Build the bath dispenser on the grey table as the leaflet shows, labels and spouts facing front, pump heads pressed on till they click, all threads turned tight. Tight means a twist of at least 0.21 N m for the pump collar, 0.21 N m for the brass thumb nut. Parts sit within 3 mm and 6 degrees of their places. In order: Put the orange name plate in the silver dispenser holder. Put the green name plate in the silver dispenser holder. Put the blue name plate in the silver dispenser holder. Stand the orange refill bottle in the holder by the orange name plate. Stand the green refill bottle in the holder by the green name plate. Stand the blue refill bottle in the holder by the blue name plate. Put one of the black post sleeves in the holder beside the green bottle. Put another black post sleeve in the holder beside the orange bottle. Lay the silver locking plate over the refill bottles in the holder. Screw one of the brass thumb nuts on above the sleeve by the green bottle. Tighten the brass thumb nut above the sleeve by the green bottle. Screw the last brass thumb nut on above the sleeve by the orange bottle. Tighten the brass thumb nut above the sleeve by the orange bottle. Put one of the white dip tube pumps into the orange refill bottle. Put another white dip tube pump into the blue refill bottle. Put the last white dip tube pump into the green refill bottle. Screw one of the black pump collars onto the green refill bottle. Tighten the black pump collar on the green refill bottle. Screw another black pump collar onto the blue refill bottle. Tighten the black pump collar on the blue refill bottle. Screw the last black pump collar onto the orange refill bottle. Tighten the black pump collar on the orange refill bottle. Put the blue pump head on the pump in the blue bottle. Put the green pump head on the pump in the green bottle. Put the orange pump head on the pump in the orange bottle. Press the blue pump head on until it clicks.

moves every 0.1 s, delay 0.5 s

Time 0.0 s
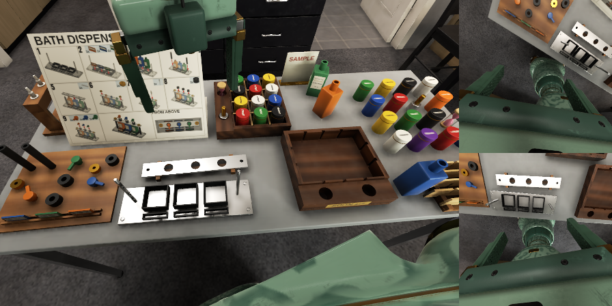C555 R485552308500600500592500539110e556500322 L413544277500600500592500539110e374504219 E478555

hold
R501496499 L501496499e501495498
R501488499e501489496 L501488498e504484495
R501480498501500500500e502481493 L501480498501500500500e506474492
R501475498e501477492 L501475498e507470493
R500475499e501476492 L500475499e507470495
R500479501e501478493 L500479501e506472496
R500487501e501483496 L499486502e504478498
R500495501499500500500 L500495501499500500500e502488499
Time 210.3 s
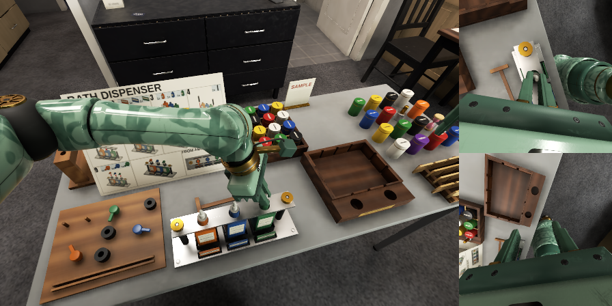C551 R603574317499600501572501430059e634529251 L517613308540591490475500403011e424555304 E500551

hold
hold
hold
hold
L500500500500500500515
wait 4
L500491499
L499479499
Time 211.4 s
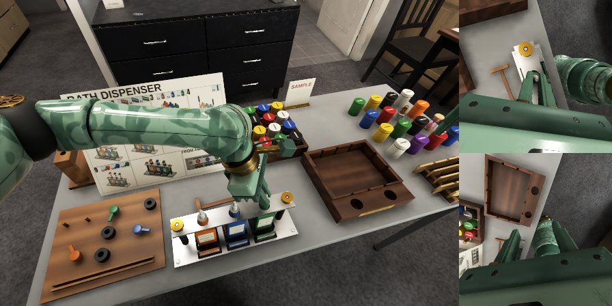C551 R603574317499600501572501430059e634529251 L517613308541591490476500403015e424555304 E500551

L493470501500493501500
L483468504501482503500
L470476507500468506500
L459490509499457507500
L453502510498451508500
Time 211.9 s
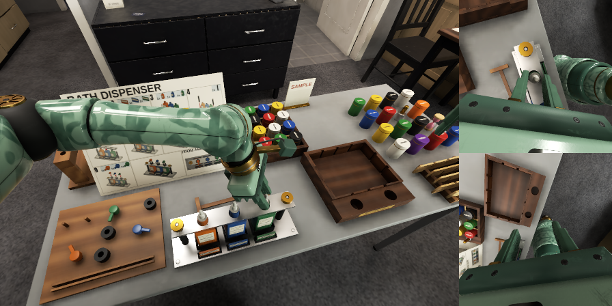C551 R603574317499600501572501430059e634529251 L518612307541591490476500403026e424555304 E500551

L451509510497449508500
L450513509496449508500
L450516508495449507500
L449518508493448505500
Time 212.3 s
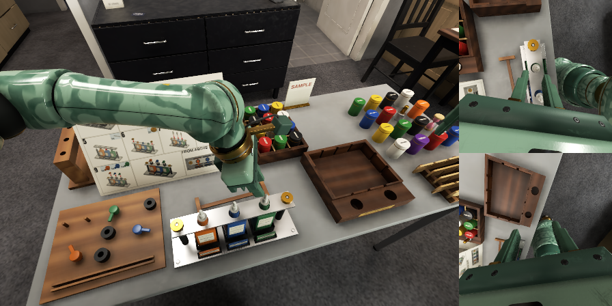C551 R603574317499600501572501430059e634529251 L511600309538592501501501400026e418543304 E500551

L449520507492448504500
L450522506492449503500
L452525505492449502500
L453527505492449500500
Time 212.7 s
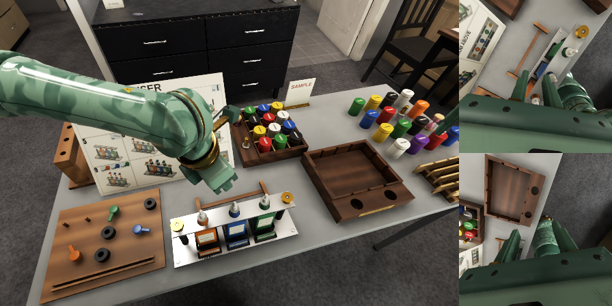C551 R603574317499600501572501430059e634529251 L491602313520596520567501426026e409533302 E500551

L453529504493448498500
L454533504493449497500
L456538505494451496500
L465539505496461496500
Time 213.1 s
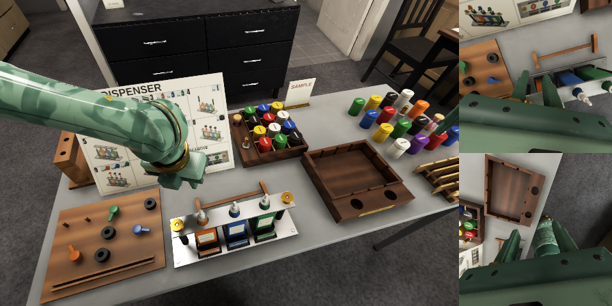C551 R603574317499600501572501430059e634529251 L470610316501598518600501491026e402531298 E500551

L477535503498475497500
L489524501500487498500
hold
L500501500
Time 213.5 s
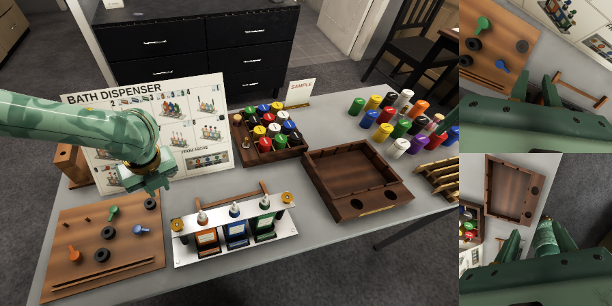C551 R603574317499600501572501430059e634529251 L450623317495600505579501561026e393536292 E500551

hold
L500500499500501500516
hold
hold
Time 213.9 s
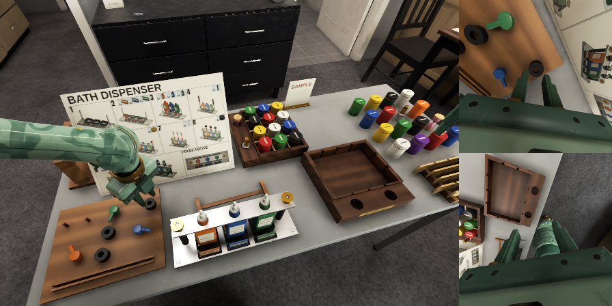C551 R603574317499600501572501430059e634529251 L439637319498600499547501588026e387544288 E500551

hold
hold
L500505501
L500514501
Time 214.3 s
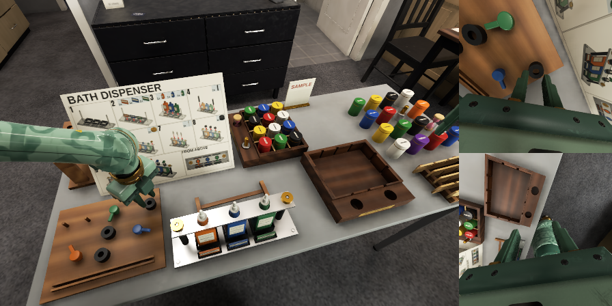C551 R603574317499600501572501430059e634529251 L439638319499600500547501588026e387545288 E500551

L499520501
L499519501
L500513500
hold
hold
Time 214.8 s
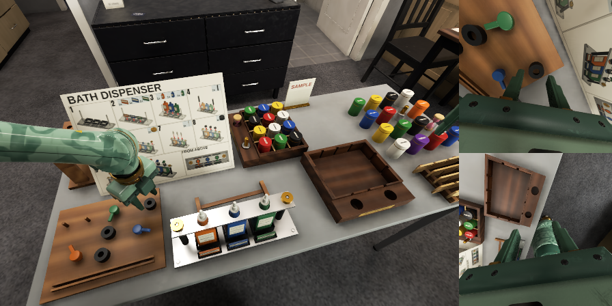C551 R603574317499600501572501430059e634529251 L439638319499600500547501588042e387545288 E500551

L500499500501500500478
hold
hold
hold
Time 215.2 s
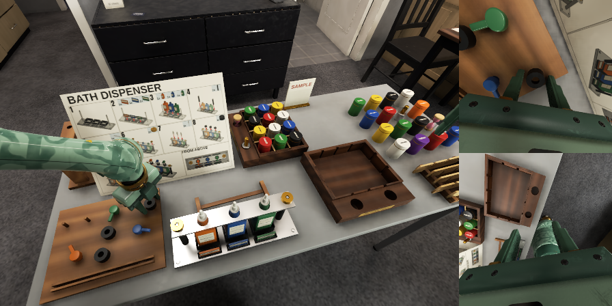C551 R603574317499600501572501430059e634529251 L439646319499600500547501588042e389550289 E500551

hold
L502491499
L506478498500501500500
L519465496500504500500
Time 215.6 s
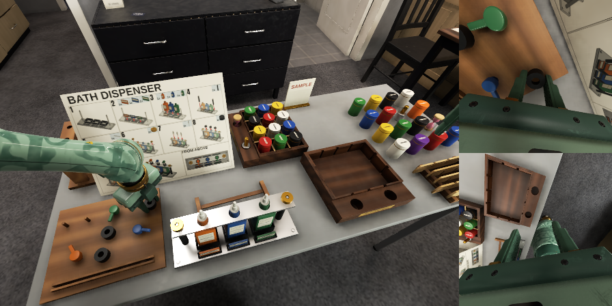C551 R603574317499600501572501430059e634529251 L439646319498600501547500588031e389550289 E500551

L534457494499507501500
L545455492499509501500
L551457491499510500500
L554460490499511500500
L556463489499511500500
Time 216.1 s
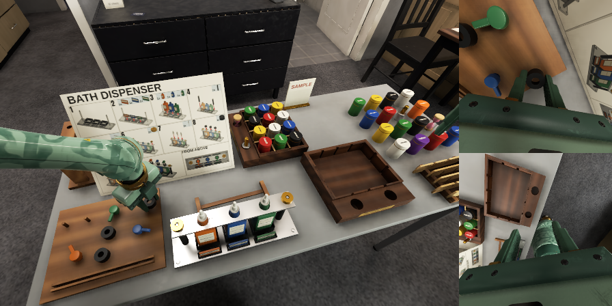C551 R603574317499600501572501430059e634529251 L440642319499600501548500588031e388548288 E500551

L558465489500511500500
L559468490500512500500
L559470490500512500500
L560472489499512499500
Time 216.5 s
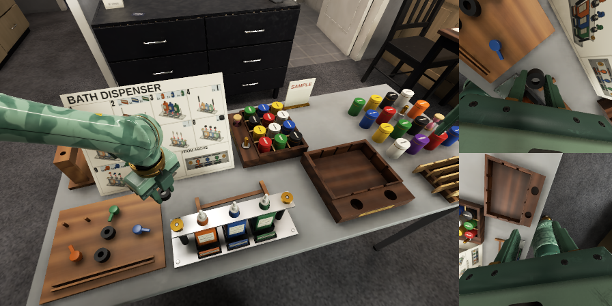C551 R603574317499600501572501430059e634529251 L457624317498600501558500582031e397538295 E500551

L562477489499512499500
L563482489500512499500
L553493491500511499500
L537507494501508499500
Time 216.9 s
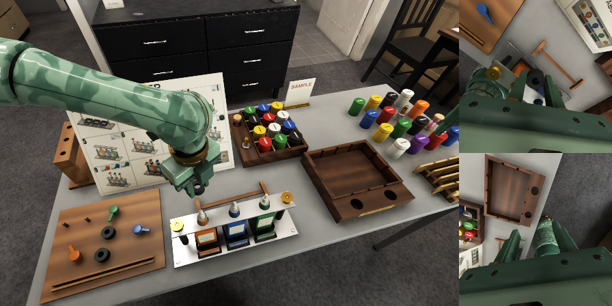C551 R603574317499600501572501430059e634529251 L481609313498600501571501571031e416528303 E500551

L519512497501504499500
L506507499
hold
L499500500
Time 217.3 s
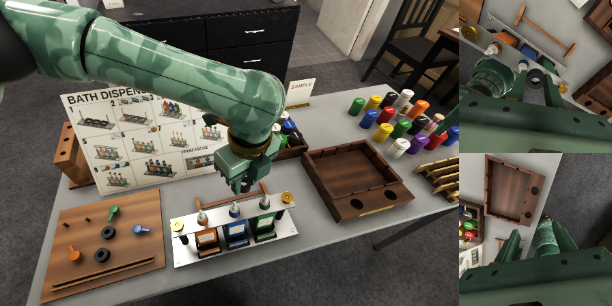C551 R603574317499600501572501430059e634529251 L508600309498600500582502558031e440523306 E500551

hold
hold
hold
hold
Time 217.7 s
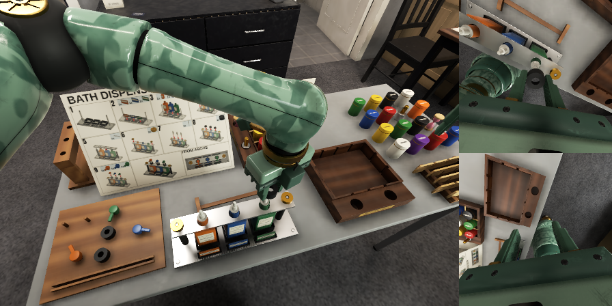C551 R603574317499600501572501430059e634529251 L518602307498600501586501551031e450526305 E500551

L499500500
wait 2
L500501500
L499506500499500500500
L498512500
L498515501
L499514500500500499500
L500512499
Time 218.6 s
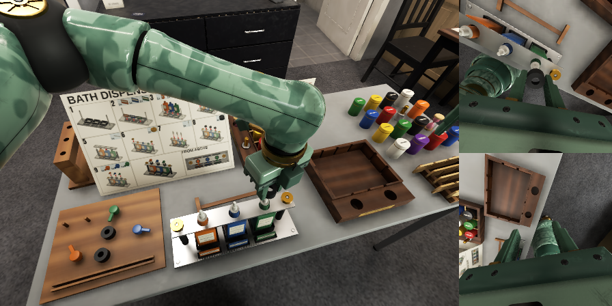C551 R603574317499600501572501430059e634529251 L518602307498600501586501551031e450526305 E500551

L500510500
L500509500
L500510499
L500509499
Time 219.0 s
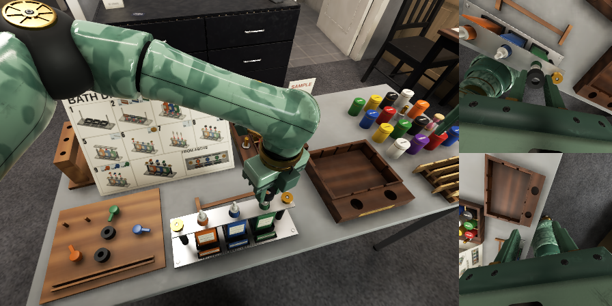C551 R603574317499600501572501430059e634529251 L517607308498600500586501551031e450529306 E500551

L500507500
L499504500
hold
hold
